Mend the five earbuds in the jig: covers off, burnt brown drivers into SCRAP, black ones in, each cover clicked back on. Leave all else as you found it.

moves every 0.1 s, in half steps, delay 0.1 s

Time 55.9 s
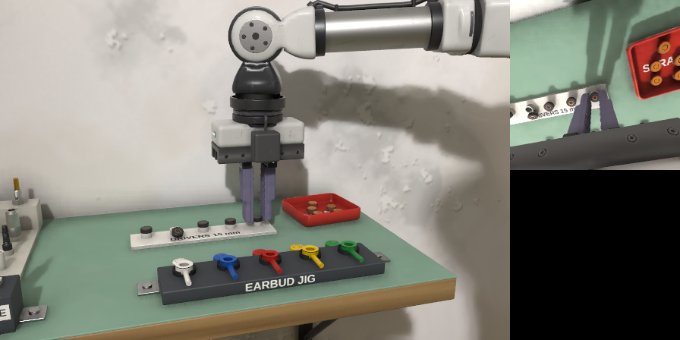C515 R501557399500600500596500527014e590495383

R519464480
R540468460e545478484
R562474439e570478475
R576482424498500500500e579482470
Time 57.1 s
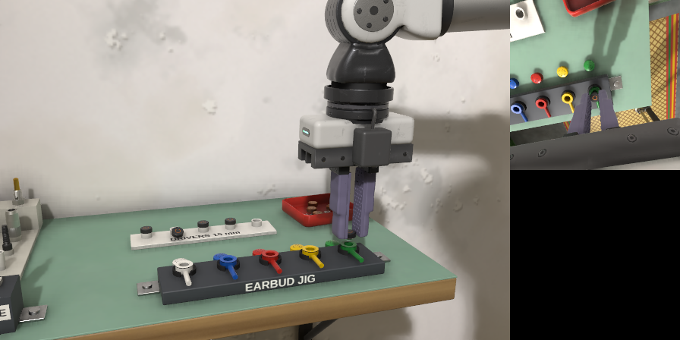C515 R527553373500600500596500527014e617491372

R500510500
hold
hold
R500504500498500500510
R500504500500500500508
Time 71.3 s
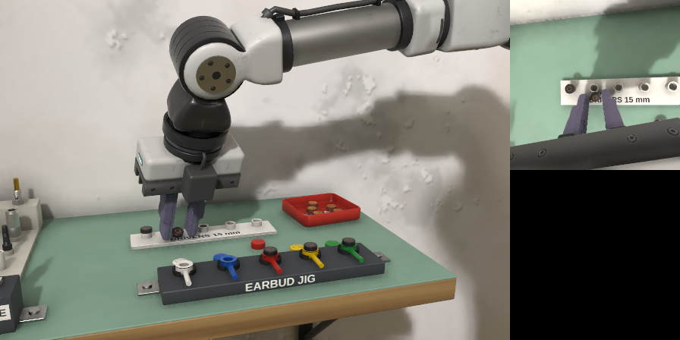C515 R476558389479591535589504545022e577491384

R500500500500500500490
hold
hold
hold
R500500500500500500496
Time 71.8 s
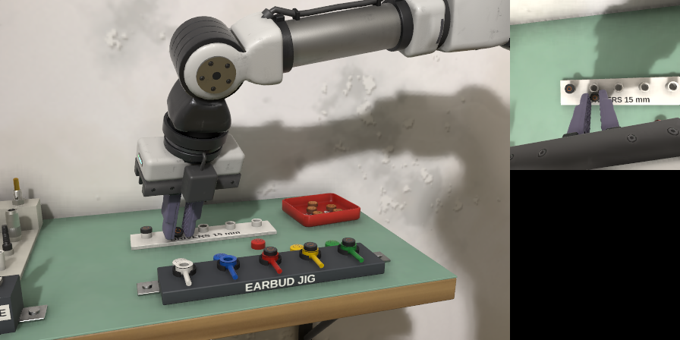C515 R476558389479591535589504545014e577491384

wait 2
R500484500
R503468497498500500500e503480495
R513462480489504495500e504474493
R526468461480510489500
R541476442475512486500
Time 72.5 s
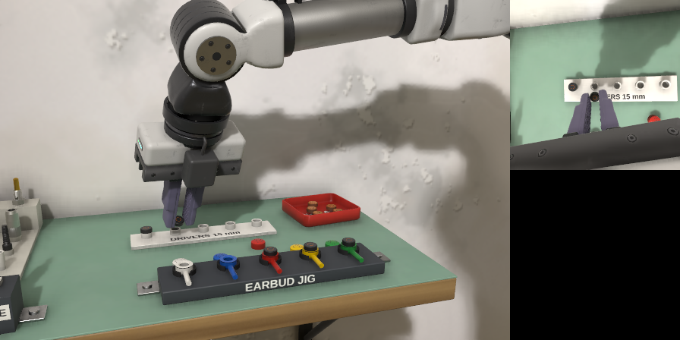C515 R478552386481593531590504543014e578487383

R550484430473512485500
R553492424472512487500e517498498
R551500424472514487500e517498498
R544508435472514487500e510506500
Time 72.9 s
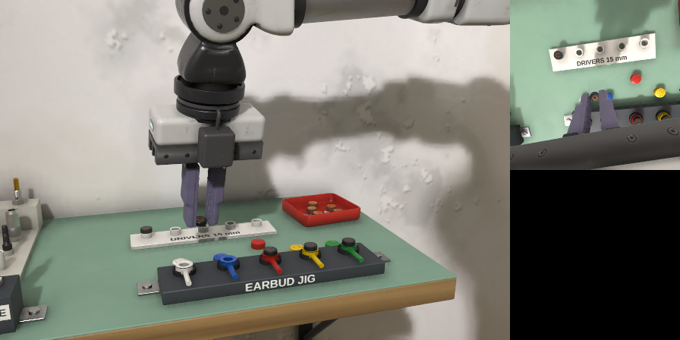C515 R487549374491598517594503535014e580486382

R534514451472512487500e505514503
R519518474481508491500
R506520491
R500520498
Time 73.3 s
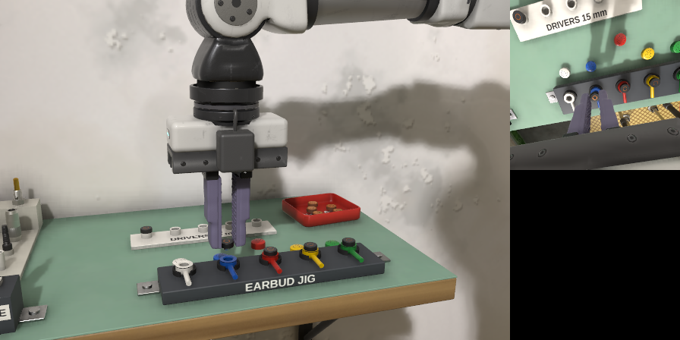C515 R494552364500600500596500527014e582488383

R500518500
R500512502
R500504502
hold
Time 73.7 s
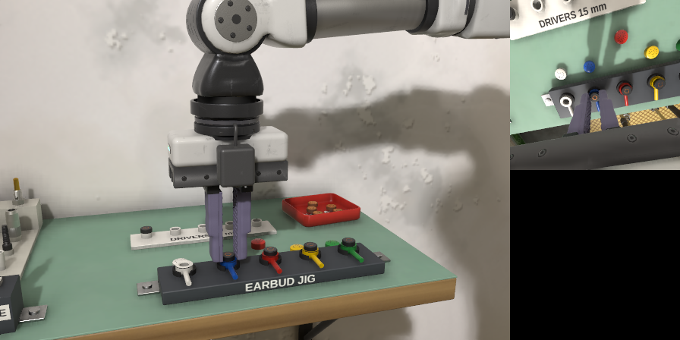C515 R494554364500600500596500527014e582489383

hold
R500504502500500500510
R500504502500500500508
hold
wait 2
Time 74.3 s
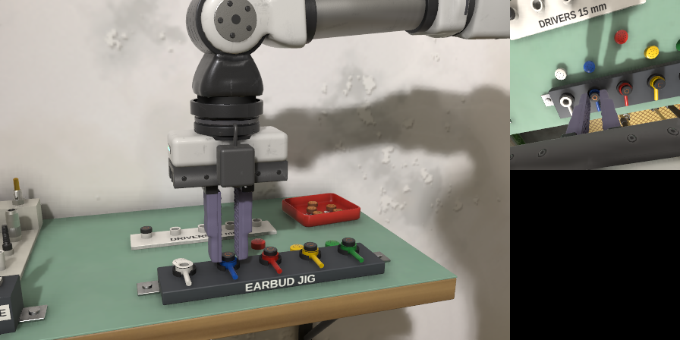C515 R494555364500600500596500527022e582490383

hold
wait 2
R500486500
R498474501
R484472515
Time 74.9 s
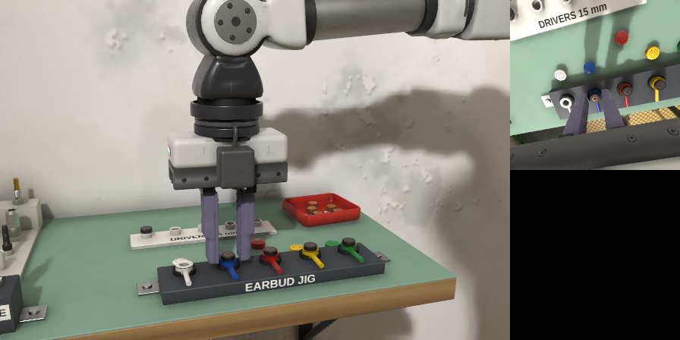C515 R494553364500600500596500527022e582489383

R466480531
R447488549e456496502
R437494559
R431498566
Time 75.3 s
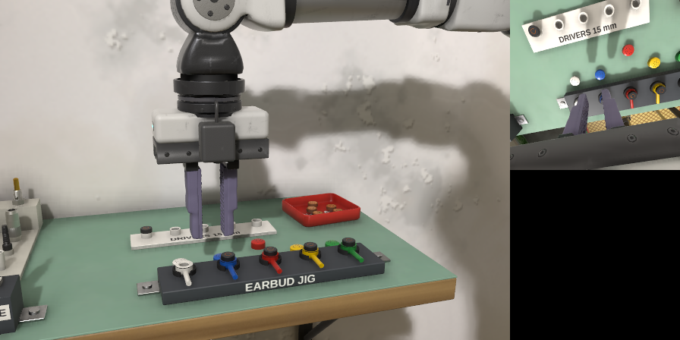C515 R486549371500600499596500527022e574488383

R431502566502500500500
R434508562e438512500
R439512557e443510497
R452518546
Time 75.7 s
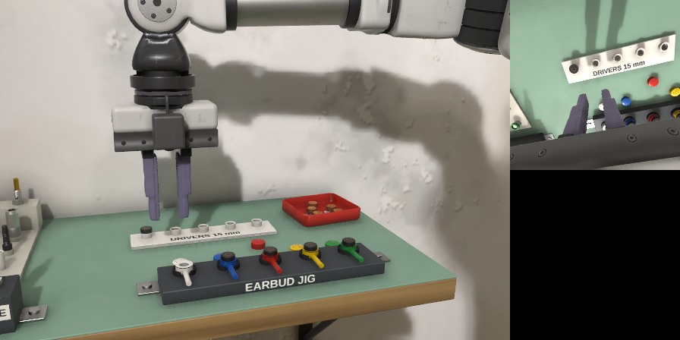C515 R473550384501600499596500527022e561491383

R465526533
R481530518
R492530506
R500520502
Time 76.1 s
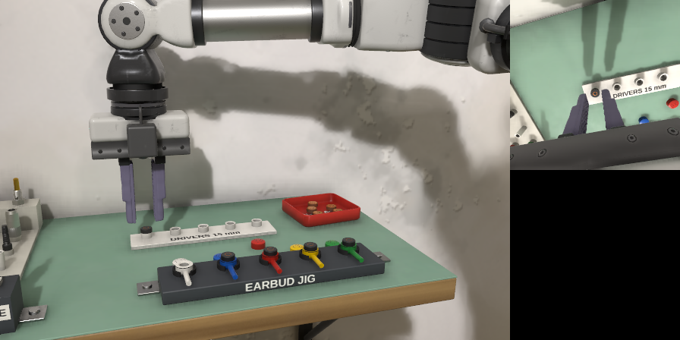C515 R467555389501600499596500527022e556494383

hold
hold
hold
R503500497
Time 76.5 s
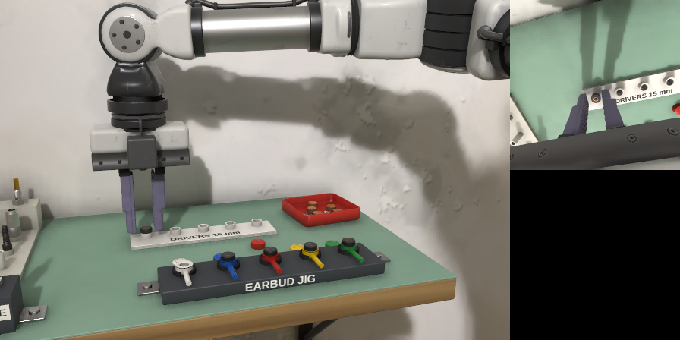C515 R466557390500600500596500527022e556496383

R505500495
hold
hold
hold
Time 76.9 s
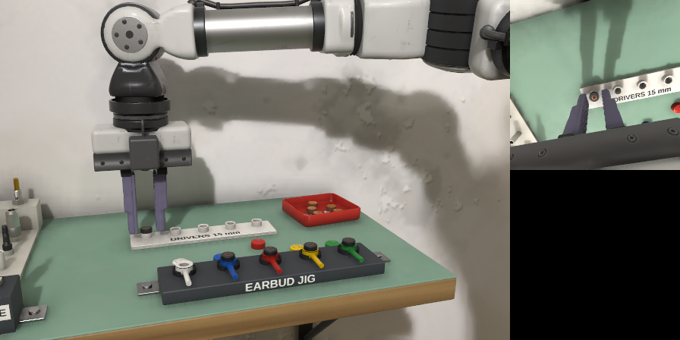C515 R467557389500600500596500527022e557496384

R500500500500498500489
hold
hold
hold
hold
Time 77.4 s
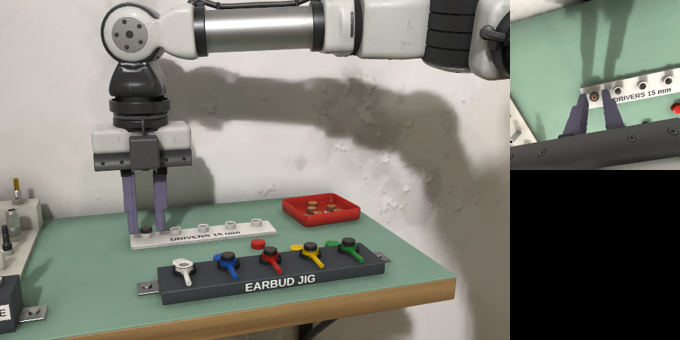C515 R467557389500600500596500528016e557496384

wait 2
R500500500500502500497
R500500500500502500497
R500500500500500500497
R500500500500498500497
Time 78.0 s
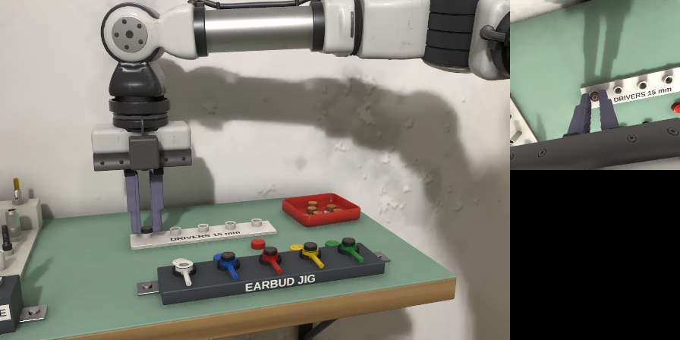C515 R467557389500600500596500527014e557496384

R500500500500500500497
R500498500500500500497
R500488500500500500497
R501474496500500500497
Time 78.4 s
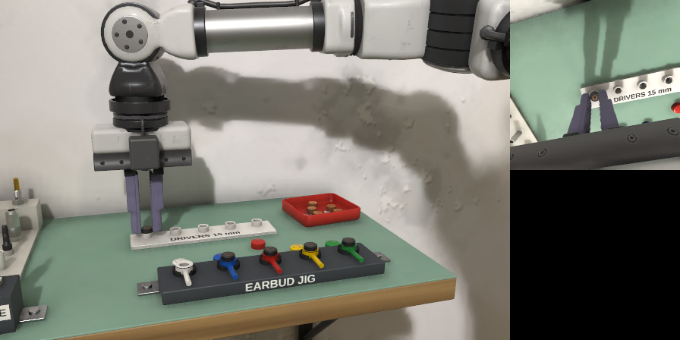C515 R467557389500600500596500528014e557495384

R511466478e513476497
R525468457500500500497e525472498
R539476433500500500497e537472499
R547484415500500500497e543478500
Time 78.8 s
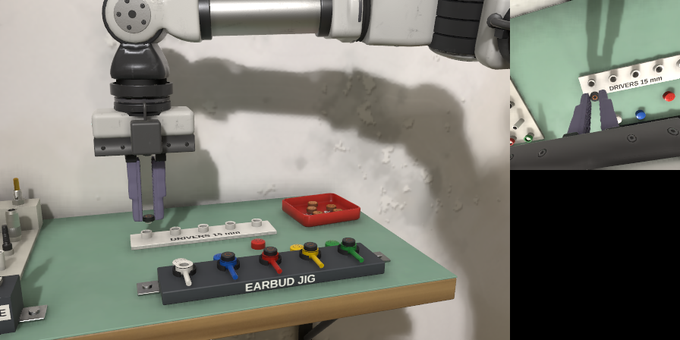C515 R470551383500600500596500528014e562490383

R550492409498500500497e541484500
R548498413498500500497e537486499
R540508429499500498497
R529514445499500498497
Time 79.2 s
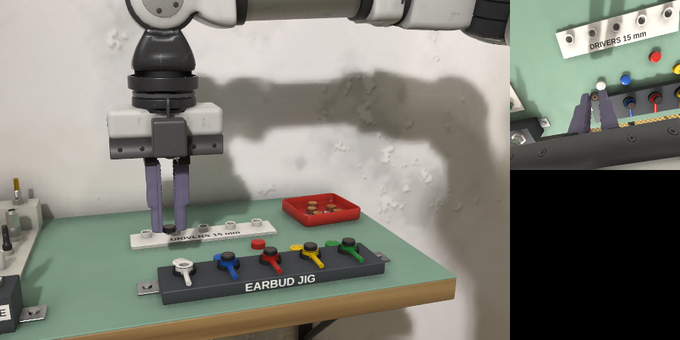C515 R480549366499600500596500528014e569487383

R517518471
R507520489500500500497
R500520500500500500497
R500518500
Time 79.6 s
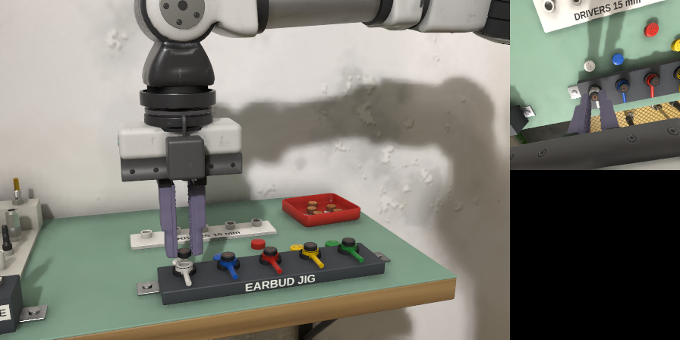C515 R483553361500600500596500527014e570489383

R500512502
R500504500
hold
hold
R500504500500500500510
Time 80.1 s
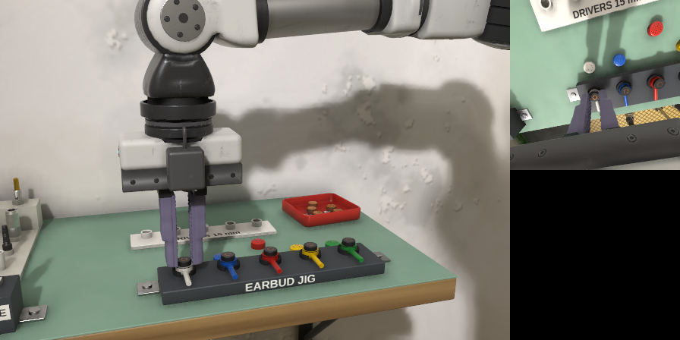C515 R483554361500600500596500527014e570490384

R500504500500500500508
hold
hold
hold
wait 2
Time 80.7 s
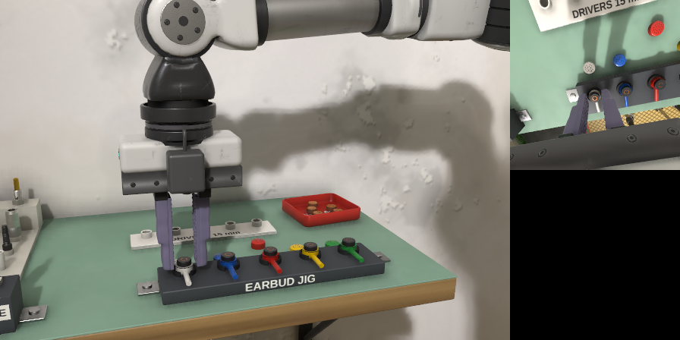C515 R483555361500600500596500527022e570490384

hold
R500486500500500500504
R499474504
R493478527
R486496550e498504501
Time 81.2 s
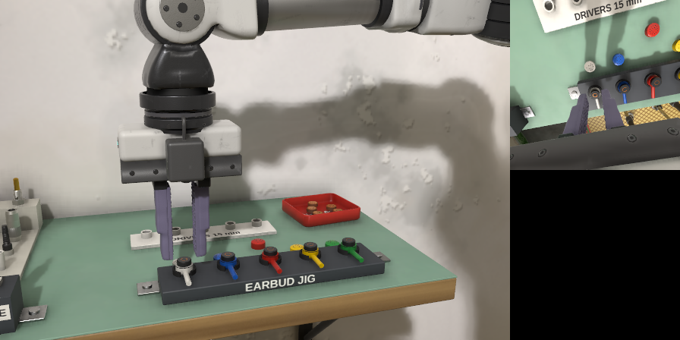C515 R483551363500600500596500528025e570489383

R486520550e495512503
R489534536e497514503
R496528518
R498512508
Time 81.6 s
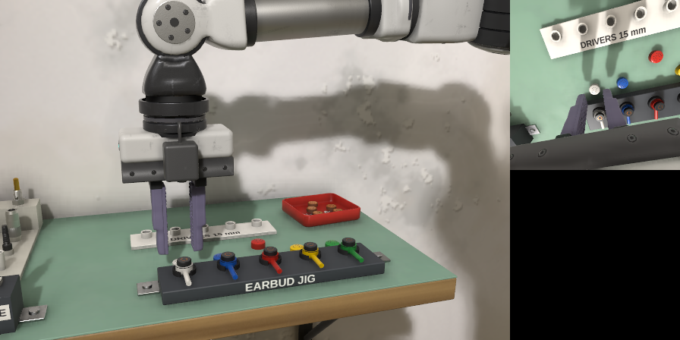C515 R480556370500600500596500527026e569491384

hold
hold
hold
R500514500
R500526498
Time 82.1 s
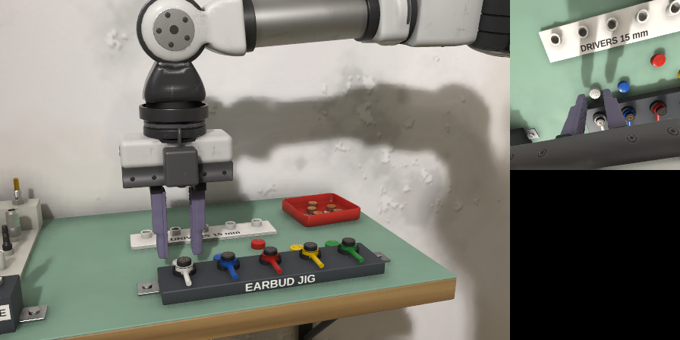C515 R480557370500600500596500527026e569492384

R500524498
hold
hold
hold
R500500500500500500474
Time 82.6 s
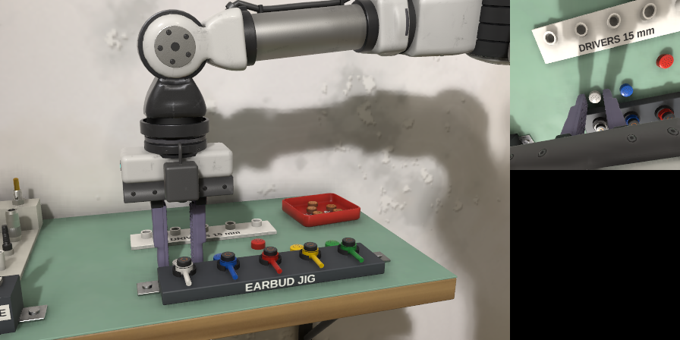C515 R480560370500600500596500527026e569493384

hold
hold
hold
hold
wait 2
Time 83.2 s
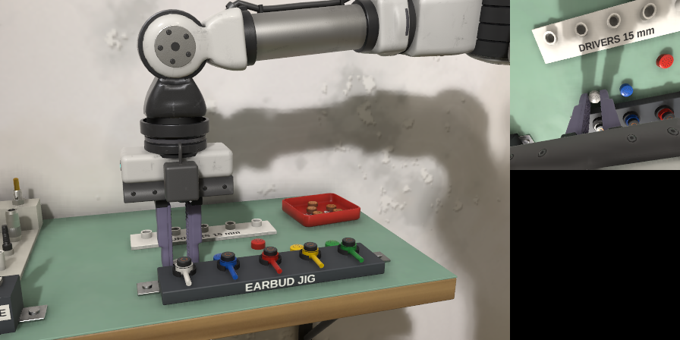C515 R480560370500600500596500527017e569493384

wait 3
R500484500
R500466498
R504454484
R508454467
R513470454e506472493
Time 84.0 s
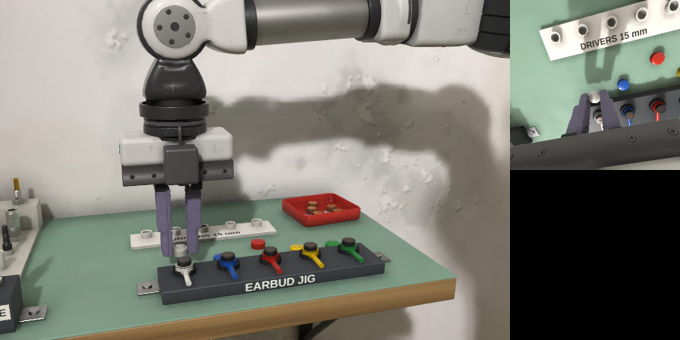C515 R481553368500600500596500527017e570490384

R514488452
R508506467
R503512486
R500512498
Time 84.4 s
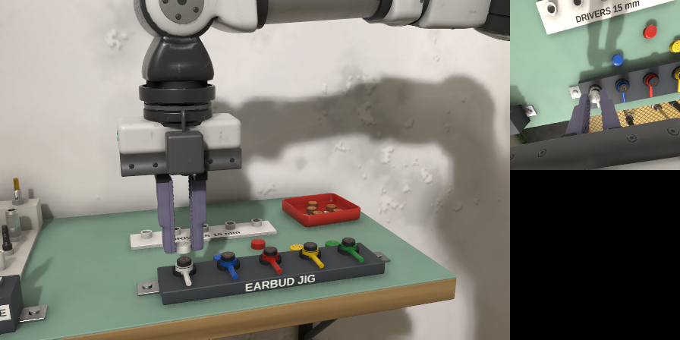C515 R483551361500600500596500527017e570488383

hold
hold
hold
R500504502
R500510502
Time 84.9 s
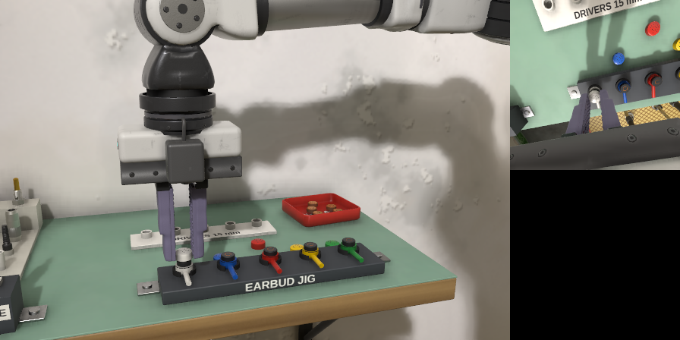C515 R483553361500600500596500527017e570488383

R500518500
R500522500
R500524500
R500530500
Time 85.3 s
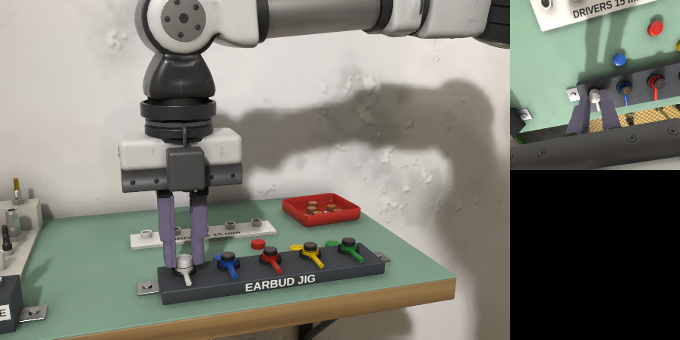C515 R483554361500600501596500527017e570490384

hold
R500530500
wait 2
R500512500
R500498500
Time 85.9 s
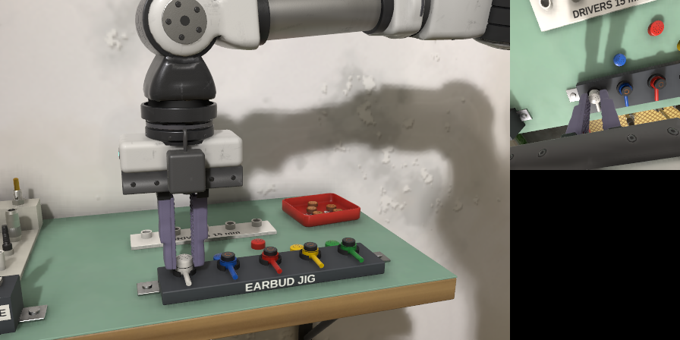C515 R483555361500600501596500527017e570490384

R500496500
R500494500
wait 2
R500494500500500500510
R500494500500500500509
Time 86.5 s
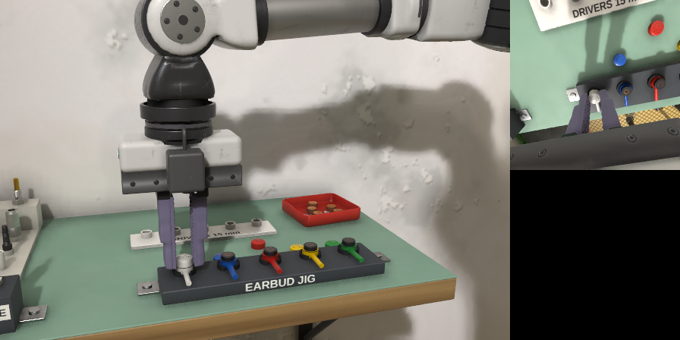C515 R483555361500600500596500527017e570490384

hold
hold
hold
hold
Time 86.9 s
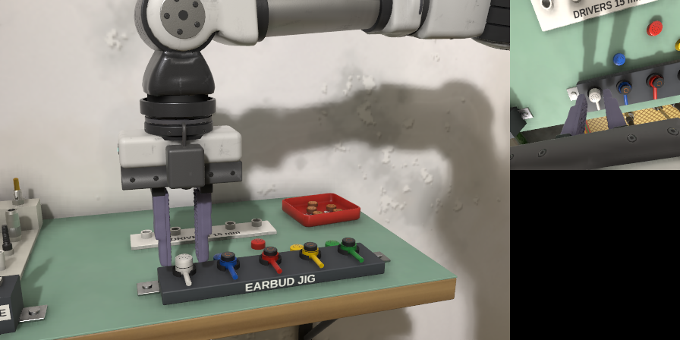C515 R483554361500600500596500527026e570490384

R500502500
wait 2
R500486500
R501474502e505480495
R512476519
